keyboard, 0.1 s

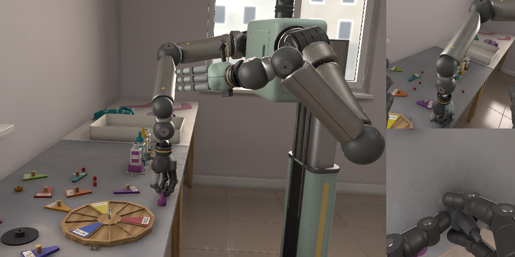R -89 563 1367, 0 100 -1, 62 0 79, 24, tips 0 -8 139, 23 1 140, 0 33 149, -23 2 140. L 33 123 1156, -50 16 85, 86 -4 51, 126, tips 0 76 145, 23 -74 147, 0 -74 147, -23 -74 147. Base. Camera 585, 1 23 97, 100 -4 0

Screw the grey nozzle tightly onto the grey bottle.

R> r13 w1 x14 thumb 0 -4 1 index 0 3 1 middle 0 4 1 ring 0 4 1
